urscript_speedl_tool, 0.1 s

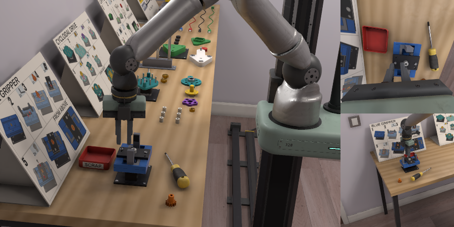R -98 655 1304, 0 100 0, 100 0 7, 16. Camera 765, 2 40 92, 100 -4 0

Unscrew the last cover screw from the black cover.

speedl(in_tool([0.011, 0.054, 0.003, -0.01, -0.02, 2.10]), a=5)
rq_move(217)
